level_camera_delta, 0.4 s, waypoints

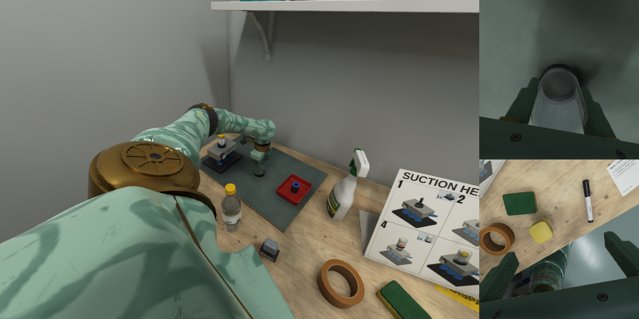R 454 320 -12, 0 100 0, 55 0 -84, 110. L 93 573 606, 0 100 0, 57 0 82, 49. Base. Head 62 41. Camera 617, 0 65 76, 100 0 0

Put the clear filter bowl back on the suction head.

R500500500 L488411507501494500490 B500500500
